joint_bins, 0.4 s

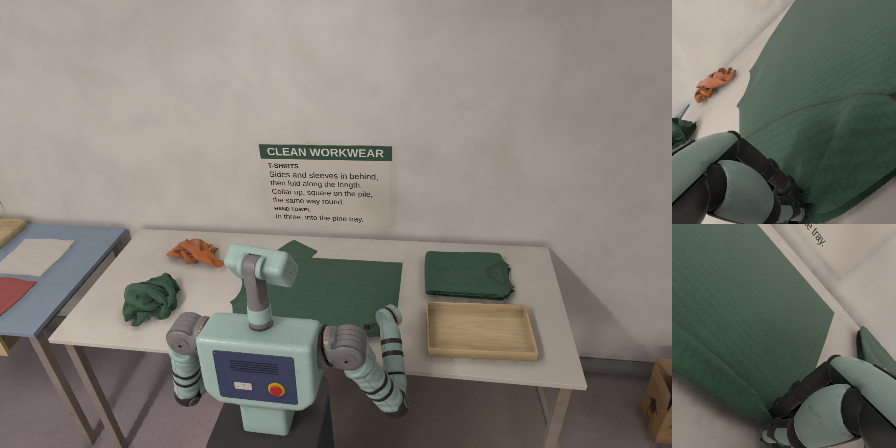R joints 8 25 4 118 50 -97 40, 449 -313 14, 1 0 -100, 100 0 1, 0, tips 13 33 106, 18 44 106, 5 45 106. L joints 5 18 -37 136 32 -143 118, 329 168 14, 0 0 -100, -85 -53 0, 0, tips 11 -32 106, 18 -43 106, 3 -43 105. Torso joints 238. Base. Camera -960 -450 1449, 82 18 -55, 17 -98 -6

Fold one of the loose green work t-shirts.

129 130 131 136 136 116 135 0 128 128 128 128 128 128 128 128 128 127 125 132 139 135 118 121 0 128 128 128 128 128 128 128 128 128 128 128 128 128
